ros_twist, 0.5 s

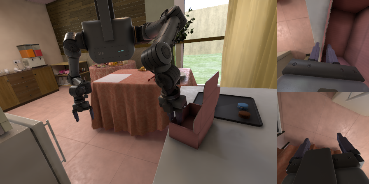R 197 -254 728, 0 0 -100, 0 -100 0, 94. L 556 254 863, -18 21 -96, 76 64 0, 26. Base. Camera 994 71 1184, -93 8 -37, 13 99 -11

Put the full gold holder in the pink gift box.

right_twist: {linear: {x: 0.000, y: 0.000, z: 0.000}, angular: {x: 0.00, y: 0.00, z: 0.00}}
right_gripper: {position: 0.094}
left_twist: {linear: {x: -0.054, y: 0.084, z: 0.086}, angular: {x: -0.01, y: -0.02, z: 0.03}}
left_gripper: {position: 0.066}
cmd_vel: {linear: {x: 0.000, y: 0.000}, angular: {z: 0.000}}
